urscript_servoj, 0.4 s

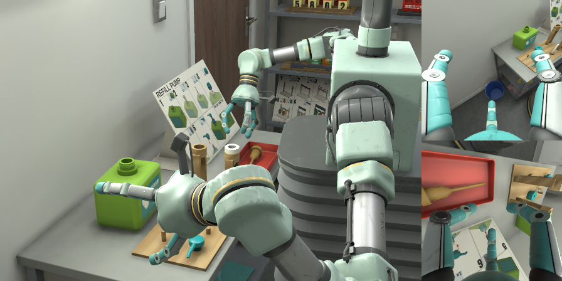R joints 28 84 -41 94 -84 84 101, 378 -434 134, 7 57 -82, 58 64 50, 62, tips 0 -39 147, 34 19 147, -34 20 147. L joints -9 58 61 111 -107 107 -131, 370 477 372, 73 -53 -42, -44 -84 31, 142, tips 0 82 147, 71 -41 147, -71 -41 147. Torso joints 387. Base. Camera 104 1199 813, 20 -90 -40, -98 -22 -1
servoj([0.4954, 1.4692, -0.7240, 1.6454, -1.4733, 1.4646, 1.7601]) # right
rq_move(144) # right
set_thumb([0.000, -0.039, 0.147]) # right
set_index([0.034, 0.019, 0.147]) # right
set_middle([-0.034, 0.020, 0.147]) # right
servoj([-0.1520, 1.0037, 1.0614, 1.9434, -1.8628, 1.8751, -2.2829]) # left
rq_move(0) # left
set_thumb([0.000, 0.082, 0.147]) # left
set_index([0.071, -0.041, 0.147]) # left
set_middle([-0.071, -0.041, 0.147]) # left
set_torso([0.387])
set_base([0.000, 0.000, 0.0000])

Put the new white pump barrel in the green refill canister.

servoj([0.8695, 1.2567, -0.8045, 2.0213, -2.1012, 1.8436, 1.8264]) # right
set_thumb([0.000, -0.040, 0.147]) # right
set_index([0.034, 0.020, 0.146]) # right
set_middle([-0.033, 0.020, 0.147]) # right
servoj([-0.1525, 1.0033, 1.0625, 1.9432, -1.8623, 1.8758, -2.2839]) # left
set_base([0.000, 0.000, -0.0001])
